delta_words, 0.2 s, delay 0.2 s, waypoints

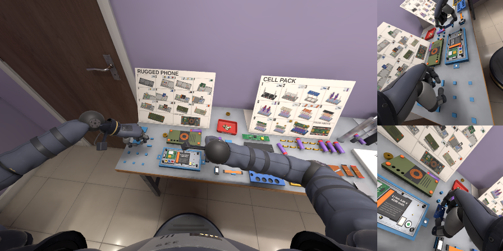R 87 551 301, -1 100 -1, 16 1 99, 22, tips 16 21 107, 17 72 108, 7 44 64, -10 42 57, -22 41 52. L -233 536 336, 0 100 0, -92 0 -39, 4, tips 18 -33 106, 18 -61 108, 6 -43 74, -10 -40 66, -21 -39 60. Base. Head 0 50. Camera 1379, 0 76 65, 100 0 0

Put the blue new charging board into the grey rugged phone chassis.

R left 58 down 5 near 5 ccw 2 close 15t500503499i500496498m500500502r500501501l500500500 L right 0 tipaway 0 close 1t500500500i500501500m500500500r500499500l500499500 B500500499 E500499
